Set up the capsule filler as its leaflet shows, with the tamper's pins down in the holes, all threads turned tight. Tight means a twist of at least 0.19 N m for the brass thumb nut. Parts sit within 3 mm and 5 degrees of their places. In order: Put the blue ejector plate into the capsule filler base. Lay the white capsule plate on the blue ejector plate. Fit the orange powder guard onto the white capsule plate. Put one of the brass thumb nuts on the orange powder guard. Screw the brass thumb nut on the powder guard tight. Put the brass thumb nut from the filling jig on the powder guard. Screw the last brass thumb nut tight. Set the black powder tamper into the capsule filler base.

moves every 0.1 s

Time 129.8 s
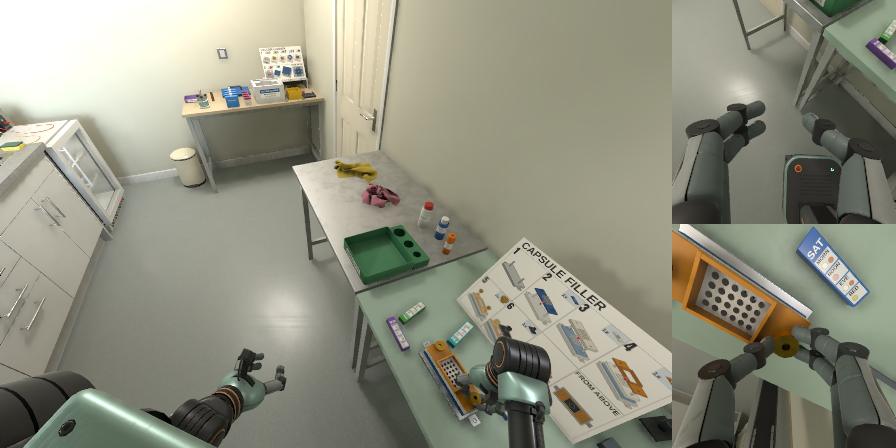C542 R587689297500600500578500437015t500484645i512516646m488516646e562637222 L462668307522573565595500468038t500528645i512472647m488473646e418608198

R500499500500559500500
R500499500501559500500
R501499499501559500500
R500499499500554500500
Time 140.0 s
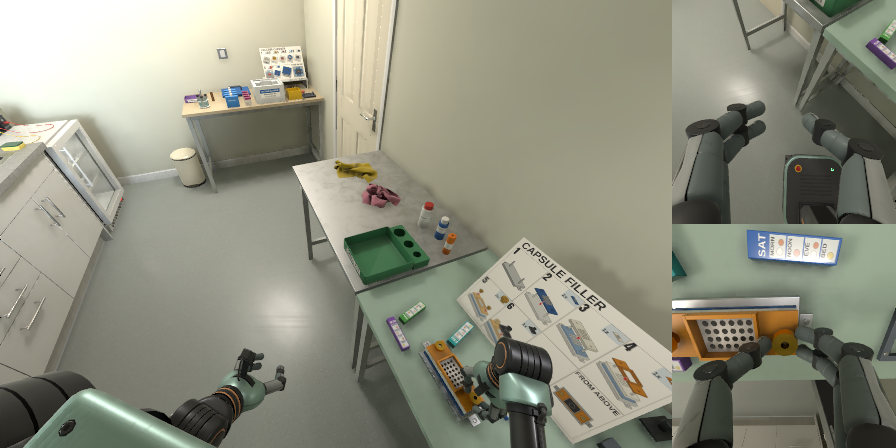C542 R587689297500600500548500412025t500478646i512520646m488520647e562637222 L462668307522573565595500468038t500528645i512472647m488473646e419608198

R500500500500441500500i500501500m500502500
R500499499500441500500m500501500
R500499499500441500500
R500499499500442500500
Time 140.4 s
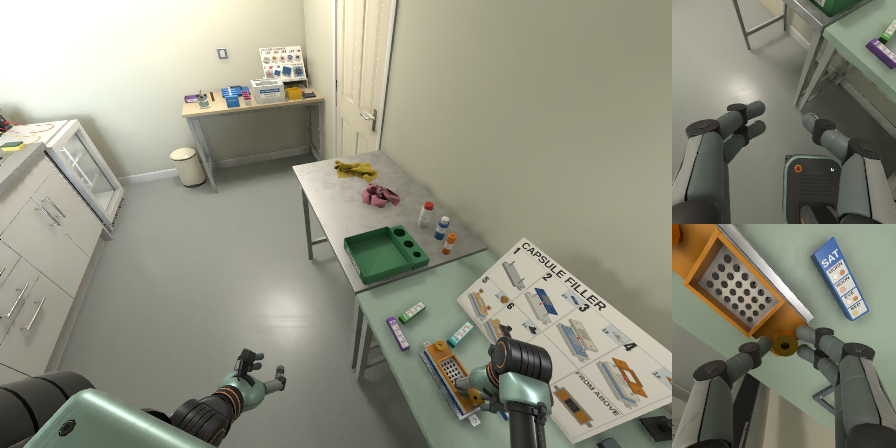C542 R587689297500600500597500475026t500478646i512521647m488522647e562637222 L462668307522573565595500468038t500528645i512472647m488473646e419608198

R500500499500441500500t500499500
R500499499501441500500
R500499499501441500500
R500499499500441500500
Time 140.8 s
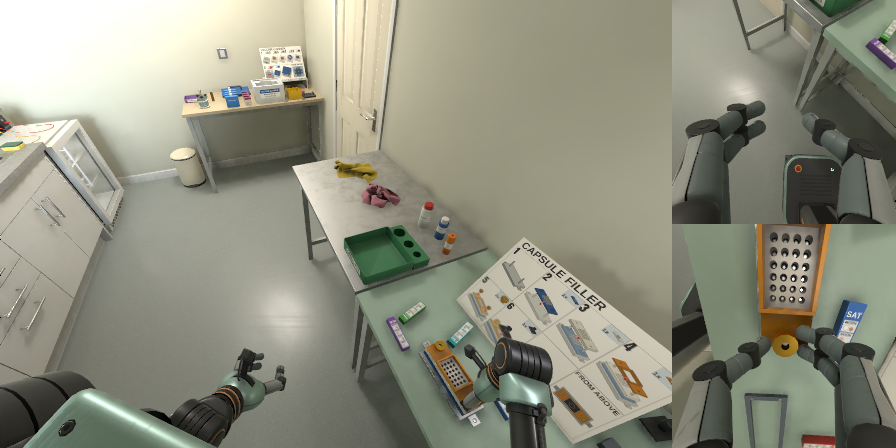C542 R587689296500600500584500555027t500477646i512521647m488522647e562637221 L462668307522573565595500468038t500528645i512472647m488473646e419608198

R500500499500442500500
R500500499500442500500
R500499499500442500500
R501499500500441500500
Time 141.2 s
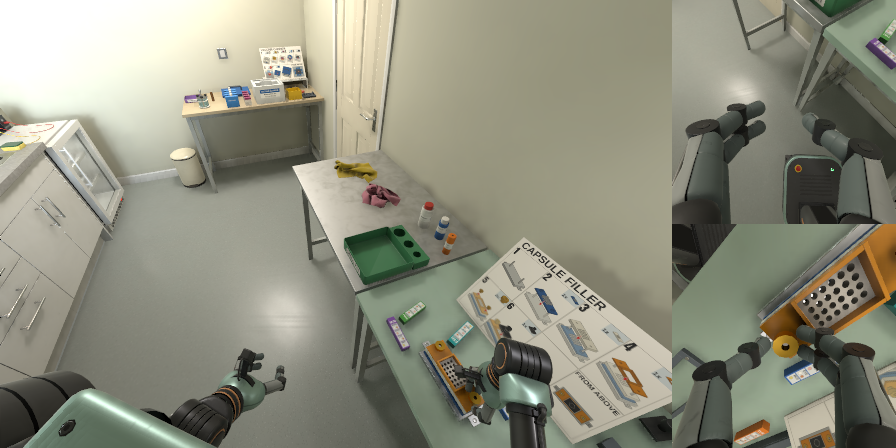C542 R587689296500600500516500599027t500477646i512521647m488522647e562637221 L462668307522573565595500468038t500528645i512472647m488473646e419608198

R501499500500441500500
R501499500500443500500
R500499499500443500500
R500500500500441500500
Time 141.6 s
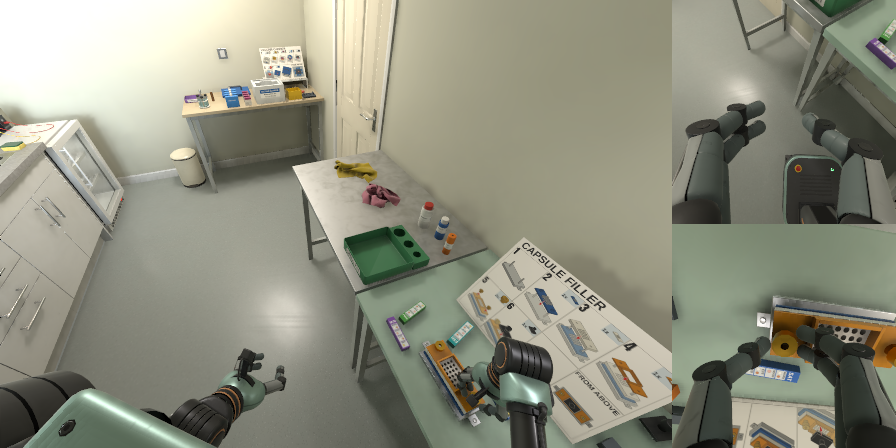C542 R587689296500600500439500579027t500477646i512521647m488522647e562637222 L462668307522573565595500468038t500528645i512472647m488473646e419608198

R500500500500440500500
R500499500501442500500
R500499500501442500500
R500499499500442500500
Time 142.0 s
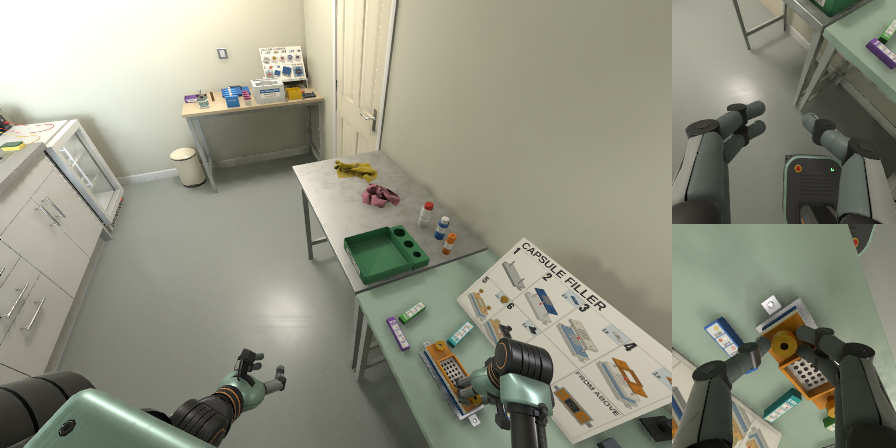C542 R587689297500600500400500508027t500477646i512521647m488522647e563637221 L462668307522573565595500468038t500528645i512472647m488473646e419608198

R500499500500442499500
R500500500500441499500
R499500500500442500500
R499499500500446500500
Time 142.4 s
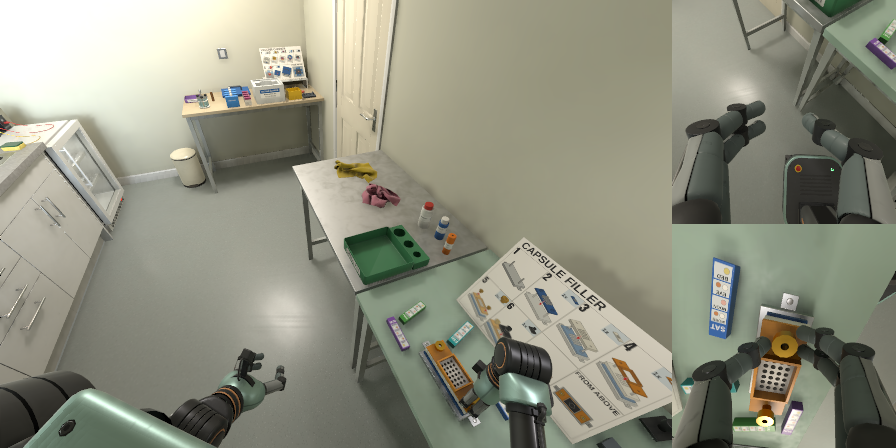C542 R587689297500600500426500432027t500477646i512521647m488522647e562637222 L462668307522573565595500468038t500528645i512472647m488473646e419608198

R500499500500464500500
R500499499
hold
R500499499500500500500
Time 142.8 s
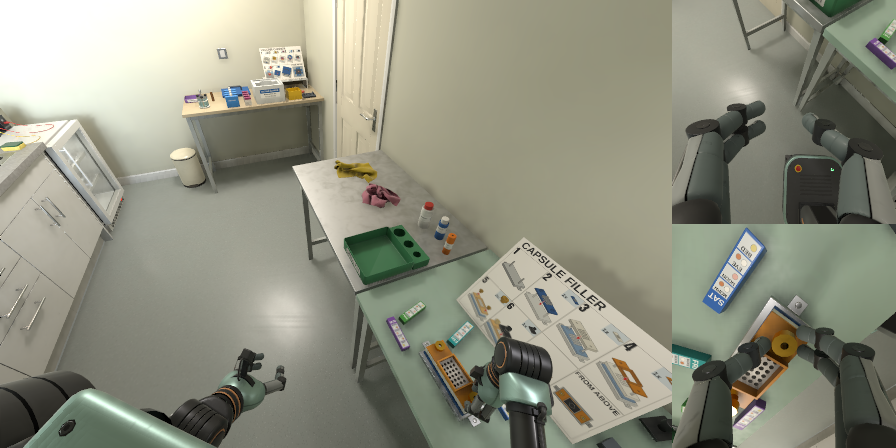C542 R587689297500600500451500413027t500477646i512521647m488522647e562637222 L462668307522573565595500468038t500528645i512472647m488473646e419608198

hold
Rt500505500i500496500m500495500
R500500500500501500500t500506500i500495500m500494500
R500500501500503500500t500506500i500495500m500494500
R500500501500507500500t500501500i500495500m500494500
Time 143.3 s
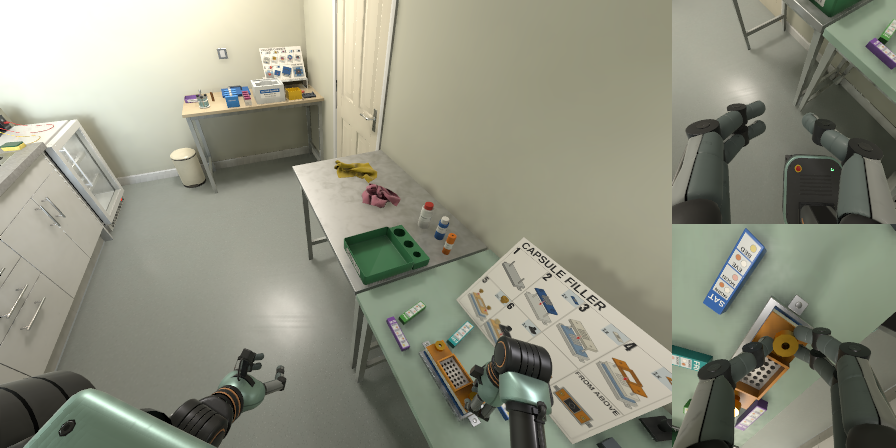C542 R587689297500600500449500414019t500482646i512518647m488517647e562637222 L462668307522573565595500468038t500528645i512472647m488473646e419608198

R500500500500514500500t500504499i500497499m500496499
R500500499500531500500t500511495i500491496m500491496
R501500499500548500500t500519492i500486495m500486494
R501500499500556500500t500521490i500485494m500485493
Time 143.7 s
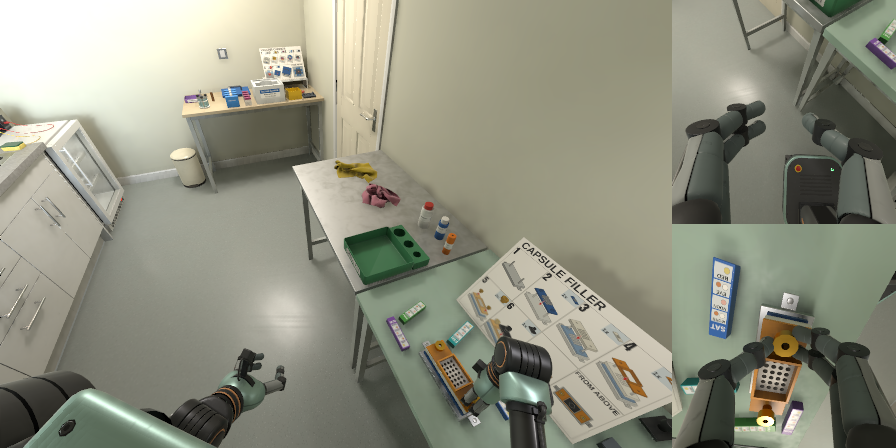C542 R588689297500600500414500449016t500483645i512517646m488515647e562637222 L462668307522573565595500468038t500528645i512472647m488473646e419608198

R501499499500559500500t500514494i500490496m500490496
R500499498500559500500
R500499498500559500500t500513495
R499499498500559500500
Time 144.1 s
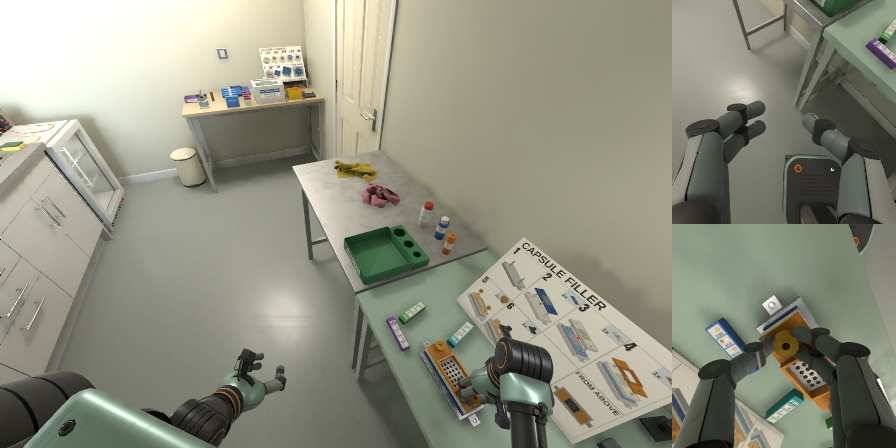C542 R588689297500600500404500529016t500483645i512517646m488515647e563637222 L462668307522573565595500468038t500528645i512472647m488473646e418608198

R499499498500558500500
R499499499500559500500
R499499499500558500500i500490497
R498499499500558500500
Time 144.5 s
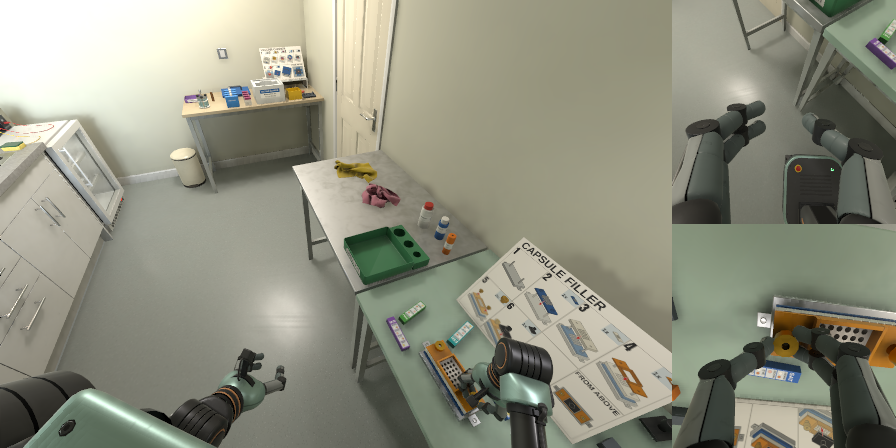C542 R587689296500600500457500590016t500483645i512517646m488515647e562637221 L462668307522573565595500468038t500528645i512472647m488473646e418608198

R498499499500558500500
R498499499500559500500
R498499499500559500500t500515494i500488496m500488496
R498499500500558500500t500514494i500489496m500489496
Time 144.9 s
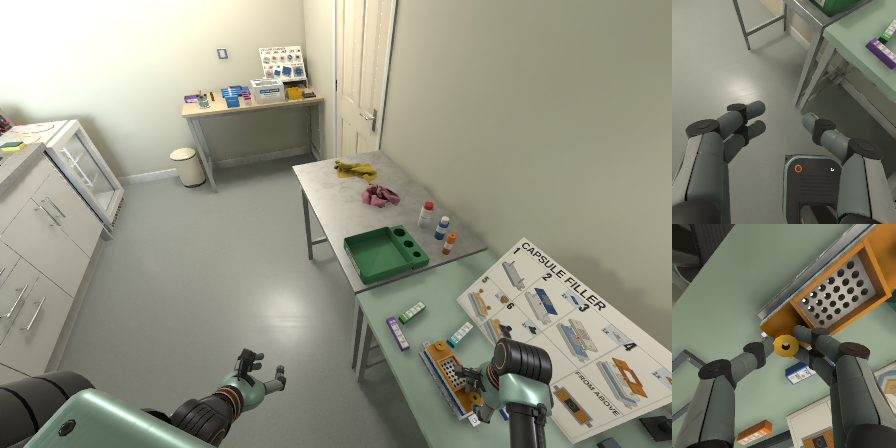C542 R587689296500600499538501593016t500483645i512517646m488516647e562637221 L462668307522573565595500468038t500528645i512472647m488473646e418608198

R498499500500558500500t500515494i500488496m500488496
R498499500500558500500t500517493i500487495m500486495
R498499501500557500500t500519492i500485495m500485494
R499499501500558500500
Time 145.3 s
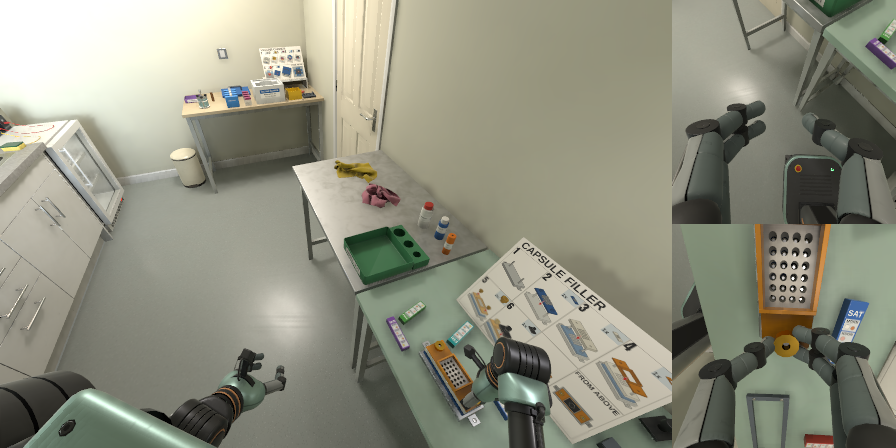C542 R587689296500600499593501536016t500484645i512517646m488516647e562637222 L462668307522573565595500468038t500528645i512472647m488473646e418608198

R499499501500558500500t500518492
R499499501500559500500i500485494
R500499501500559500500t500513495i500489496m500489496
R500499501500559500500t500514494i500488495m500487495
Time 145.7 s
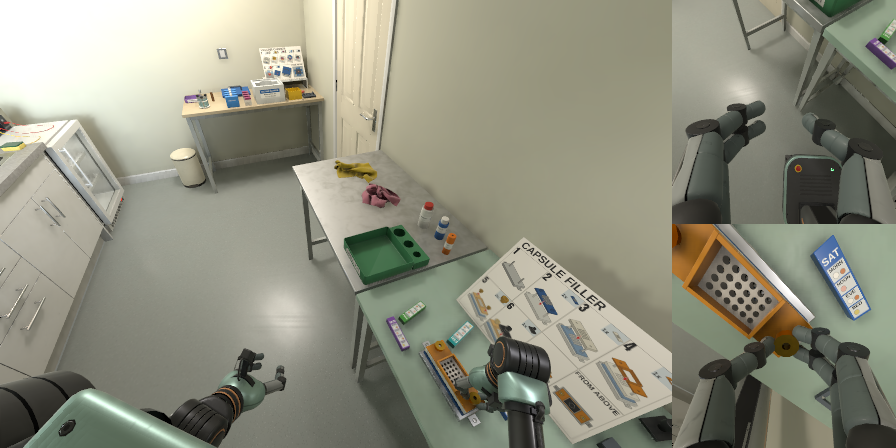C542 R587689297499600500589500454016t500483645i512517646m488516647e562637222 L462668307522573565595500468038t500528645i512472647m488473646e418608198

R500499501500558500500t500516493i500486495m500486494
R500499501500558500500t500513495i500489496m500489496
R501499500500559500500m500488495
R501499500500559500500t500515493i500487495m500487494
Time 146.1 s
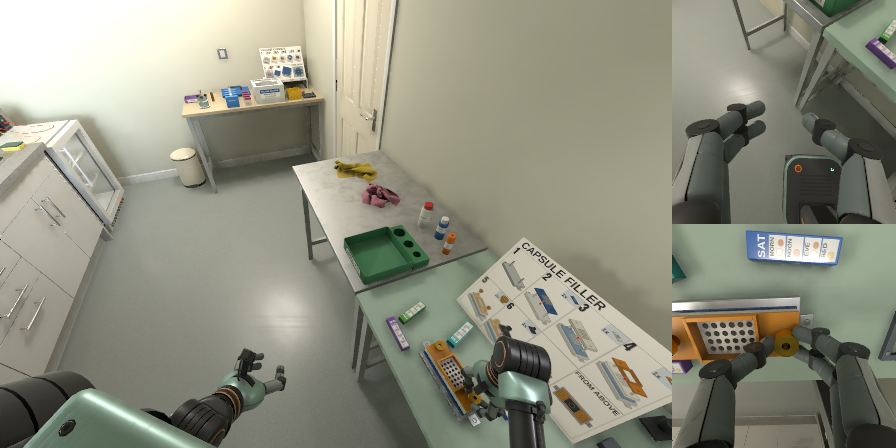C542 R587689297499600500527500404016t500483645i512517646m488516647e562637222 L462668307522573565595500468038t500528645i512472647m488473646e418608198

R501499500500555499500t500514494i500488496m500488495
R500499500500535499500t500513495i500489496m500489496
R500499500500514500500
hold
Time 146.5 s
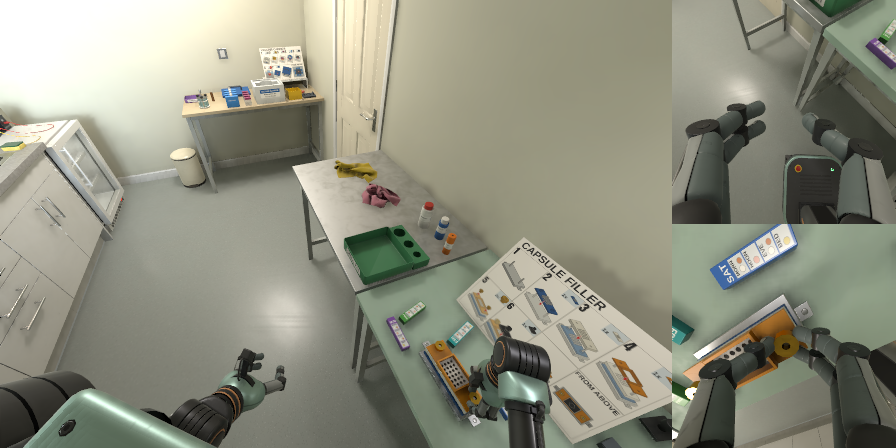C542 R587689297500600500485500401016t500483645i512517646m488516647e562637222 L462668307522573565595500468038t500528645i512472647m488473646e419608198

Ri500488496
Rt500510496i500492497m500492497
R500499499500499500500t500503499i500497499m500497499
R499498499500497500500t500499500i500501500m500501500
R499498498500492500500t500498500i500502500m500502500
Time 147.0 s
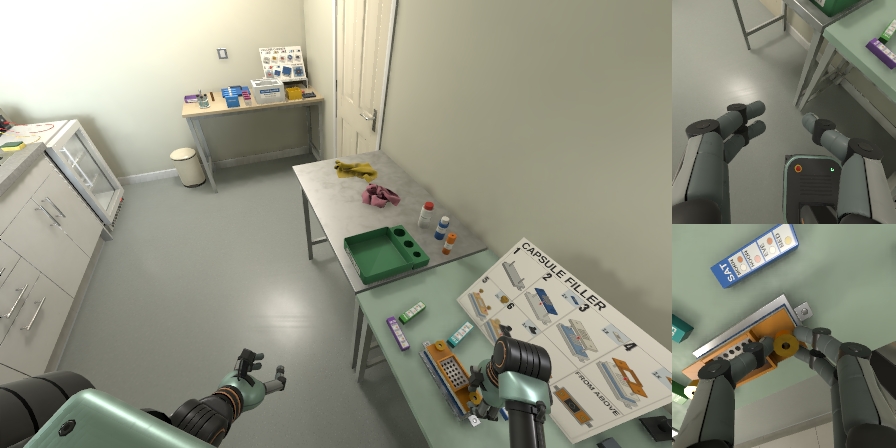C542 R587689297500600500488500401019t500482646i512519647m488517647e562637222 L462668307522573565595500468038t500528645i512472647m488473646e419608198

R500499499500484500500t500497500i500503500m500503500
R500499499500467500500t500497500i500503500m500504500
R499499499500452500500i500502500m500503500
R499499499500444500500
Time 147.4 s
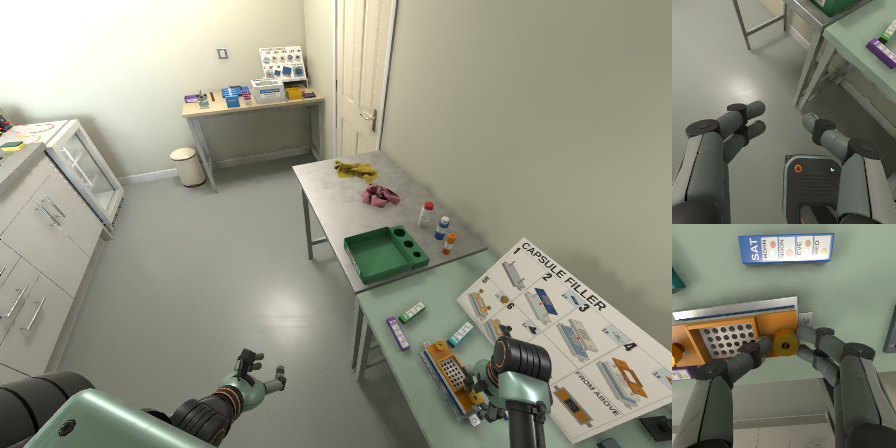C542 R587689297500600500539500408025t500479646i512521647m488521647e562637222 L462668307522573565595500468038t500528645i512472647m488473646e419608198

R499500499500442500500t500499500m500501500
R500500499500443500500
R500500499500441500500
R500499499500441500500
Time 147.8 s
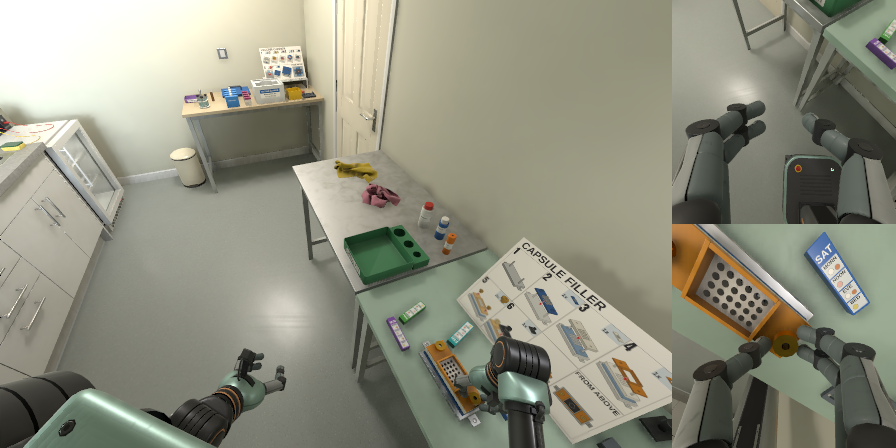C542 R587689297500600499594500466026t500478646i512522647m488521647e562637222 L462668307522573565595500468038t500528645i512472647m488473646e419608198

R500499499500441500500
R500499499500441500500
R500499499500442500500
R500499499500441500500
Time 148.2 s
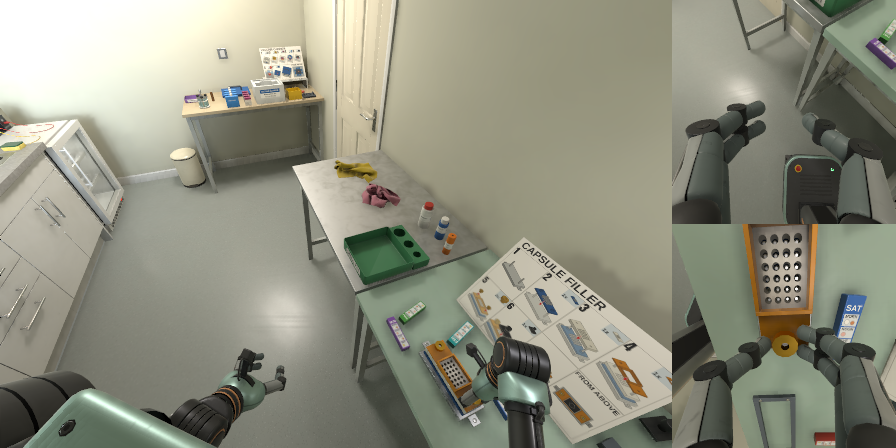C542 R587689297500600500589500546026t500478646i512522647m488521647e562637222 L462668307522573565595500468038t500528645i512472647m488473646e419608198

R500499499500442500500
R500499499500442500500
R500500499500441500500
R501500499500441500500
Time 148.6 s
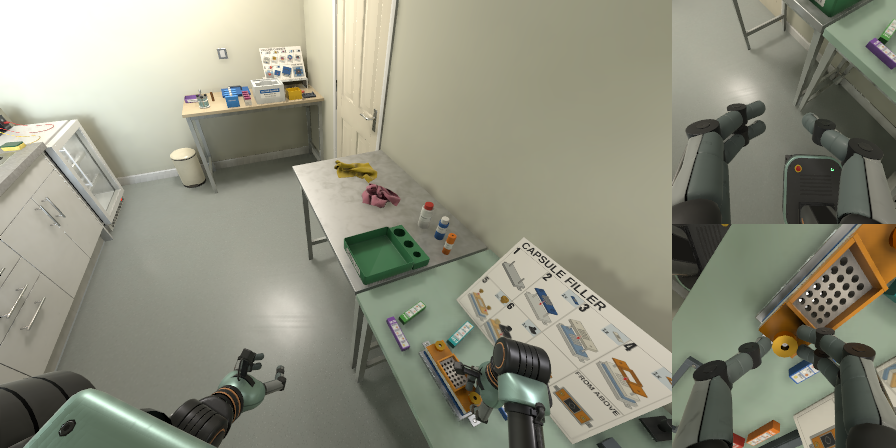C542 R587689296500600500527500596026t500478646i512522647m488521647e562637222 L462668307522573565595500468038t500528645i512472647m488473646e419608198

R501499499500442500500
R501499500500441500500
R500499500500442500500
R500499500500441500500
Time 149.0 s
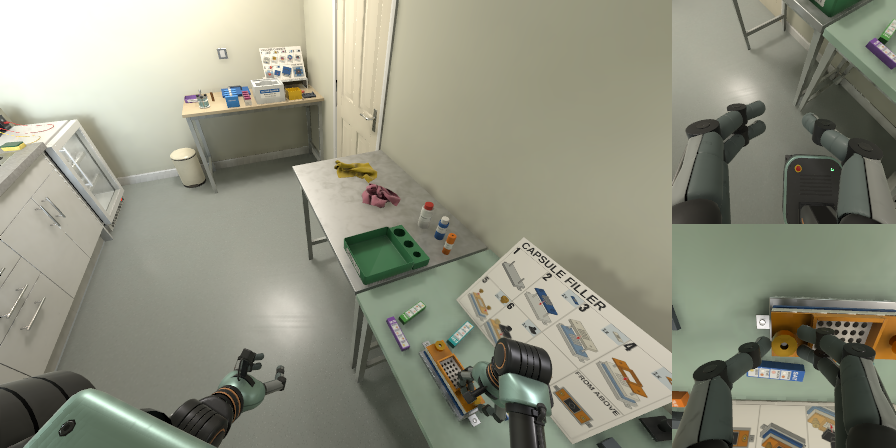C542 R587689297500600500447500585026t500478646i512522647m488521647e562637221 L462668307522573565595500468038t500528645i512472647m488473646e419608198

R500499500500441500500
R500500500500442500500
R500500500500441500500
R500499500500441500500
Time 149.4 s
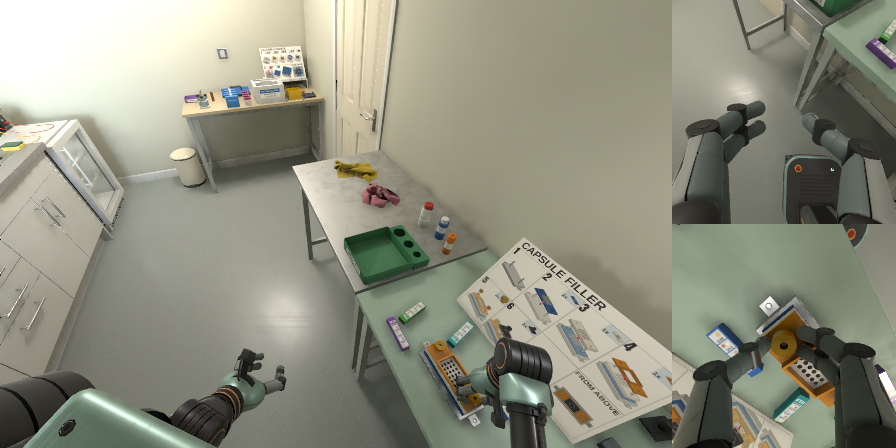C542 R587689297500600500402500518027t500478646i512522647m488521647e562637221 L462668307522573565595500468038t500528645i512472647m488473646e419608198

R500499500500442500500
R500499500500443500500
R500500500500442499500
R500500499500442499500
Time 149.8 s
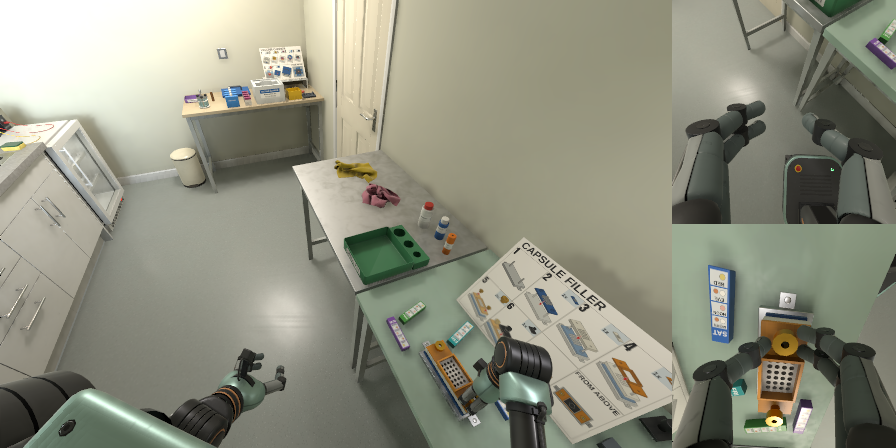C542 R587689297500600500420500440027t500478646i512522647m488521647e562637222 L462668307522573565595500468038t500528645i512472647m488473646e419608198

R499500499500445500500
R499499499500465500500
R500499500500486500500
hold
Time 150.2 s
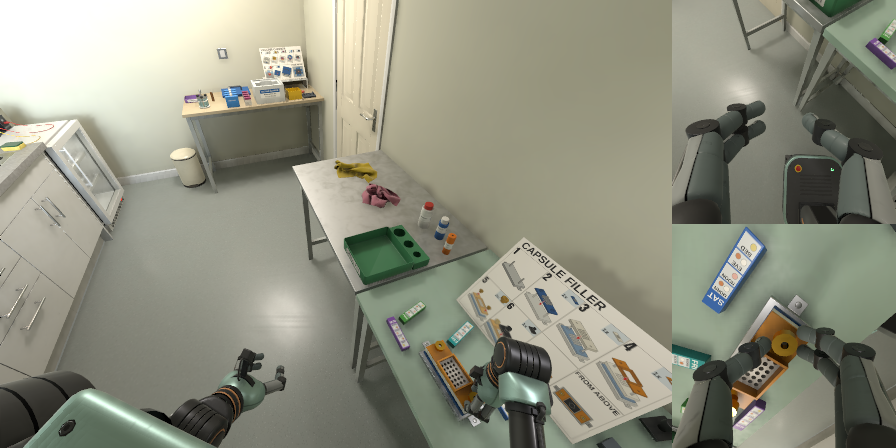C542 R587689297500600500451500413027t500478646i512522647m488521647e562637222 L462668307522573565595500468038t500528645i512472647m488473646e419608198

hold
R500499500500502500500t500505500i500496500m500495500
R501498500500503500500t500506500i500495500m500494500
R501499500500507500500t500506500i500495500
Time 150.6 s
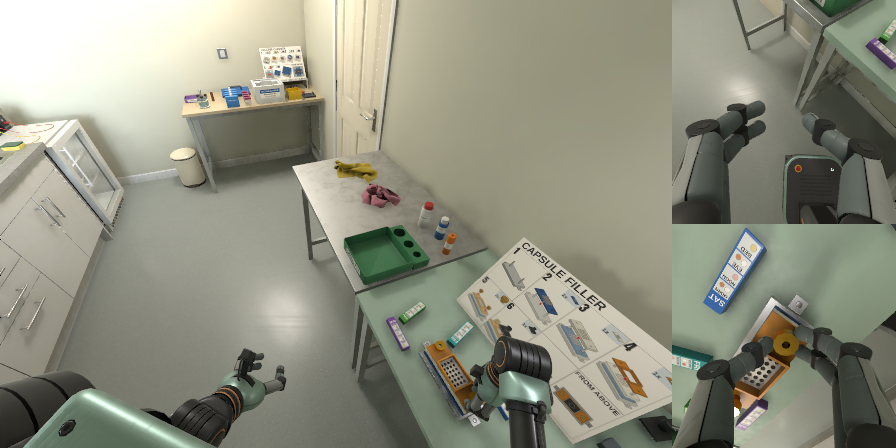C542 R587689297500600500449500414021t500481646i512519647m488518647e562637222 L462668307522573565595500468038t500528645i512472647m488473646e419608198

R500499499500514500500t500501500i500495500m500499500
R500499499500529500500t500505498i500497499m500495498
R500500499500543500500t500513495i500492497m500489496
R501500499500551500500t500515493i500491496m500488495
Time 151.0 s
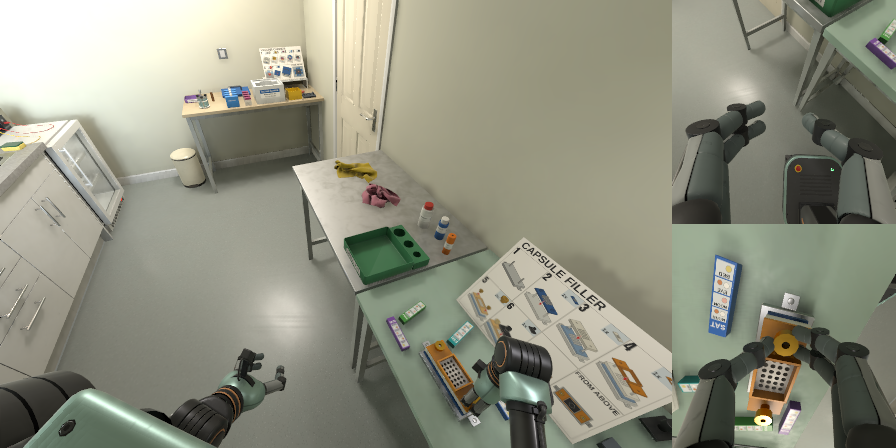C542 R588689297500600500416500446017t500483646i512517647m488517647e562637222 L462668307522573565595500468038t500528645i512472647m488473646e418608198

R500499499500552500500t500514494m500489496
R500499498500552500500t500514494i500490496m500489496
R499499498501552500500
R499499498501553500500
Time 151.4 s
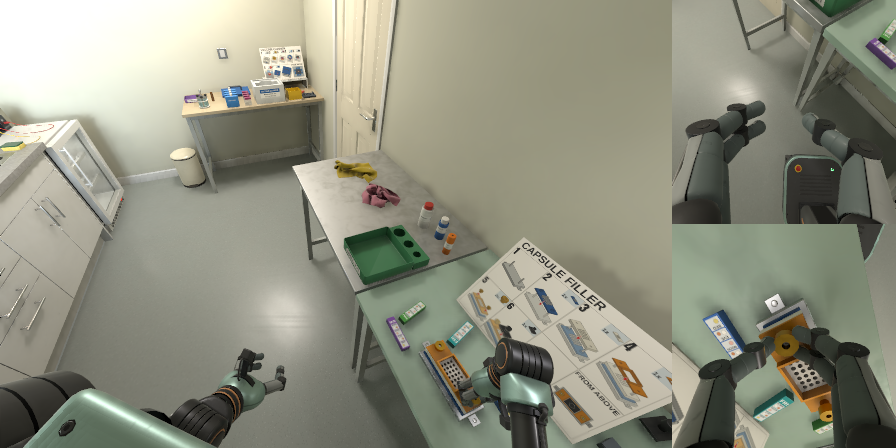C542 R588689296500600500401500516016t500483645i512516646m488516646e563637221 L462668307522573565595500468038t500528645i512472647m488473646e418608198

R499499498500552500500
R499499499500553500500t500515494m500488496
R499499499500552500500t500516494i500489497m500487496
R499499499500553500500
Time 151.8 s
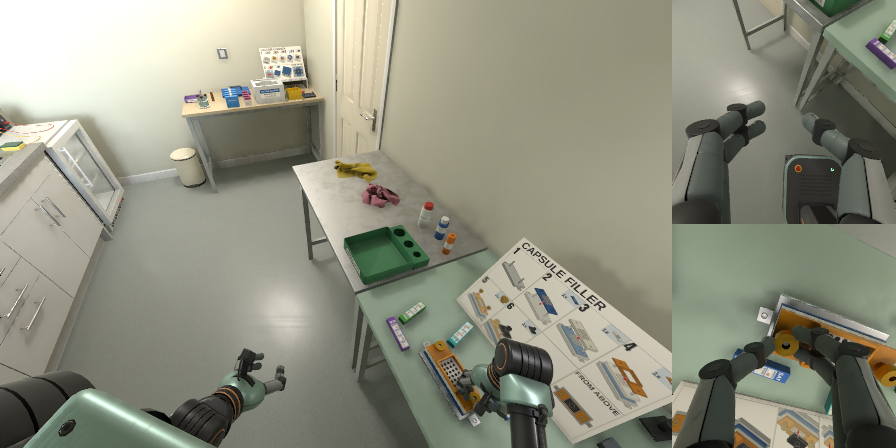C542 R588689296500600500438500578016t500483645i512516646m488516647e562637221 L462668307522573565595500468038t500528645i512472647m488473646e418608198

R499499499500552500500i500489496
R498499499500553500500
R498499499500553500500
R498499500500552501500
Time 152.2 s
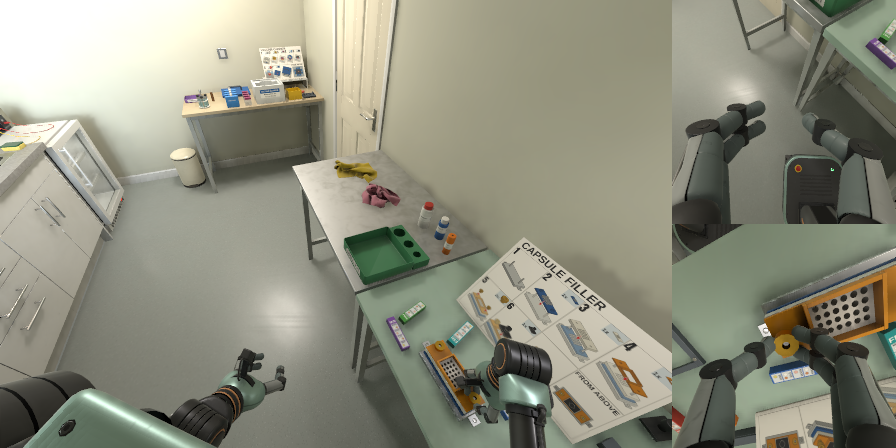C542 R587689296500600500507500600016t500484646i512516646m488516647e562637221 L462668307522573565595500468038t500528645i512472647m488473646e418608198

R499499500500552500500t500517492i500488495m500486494
R499499500500546500500t500518492i500487495m500485494
R499499500500540500500t500519491i500486495m500484494
R499499500501537500500t500517492i500488495m500486494
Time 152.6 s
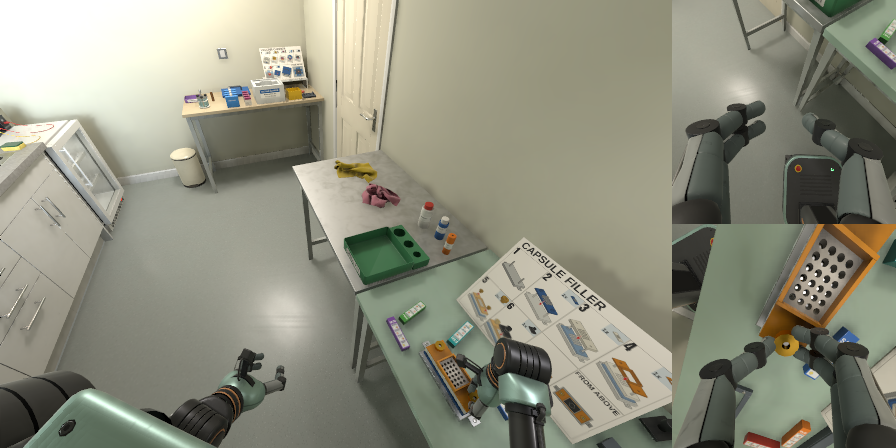C542 R587689296500600499565500576015t500484645i512516646m488516647e562637221 L462668307522573565595500468038t500528645i512472647m488473646e419608198

R499499500500537500500t500519491i500487495m500485494
R499499500500537500500
R499499500500535500500
R500499500500527500500m500484494
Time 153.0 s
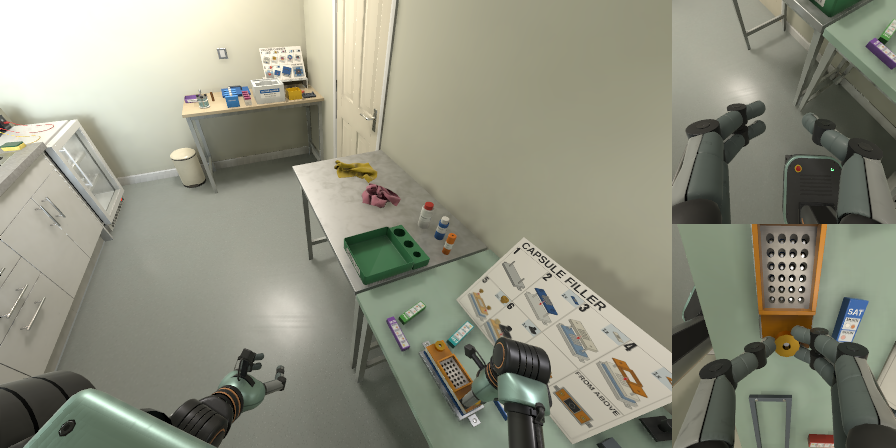C542 R587689296500600500593500537015t500484645i512516646m488517647e562637221 L462668307522573565595500468038t500528645i512472647m488473646e419608198

R500499500500519500500
R500499499500514500500
R500499499500496500500
hold
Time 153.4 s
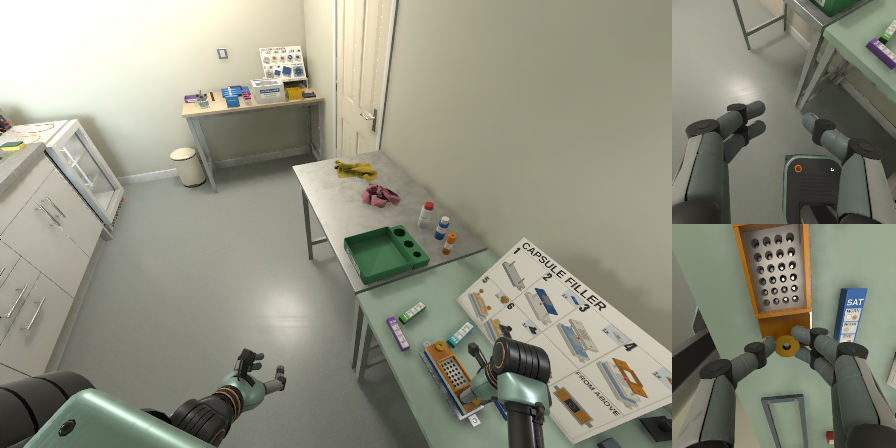C542 R587689297500600500595500532015t500484645i512515646m488517647e562637222 L462668307522573565595500468038t500528645i512472647m488473646e419608198

hold
hold
hold
R500499499500499500500t500511495i500492497m500489496
R500498499500497500500t500502500i500499500m500498500
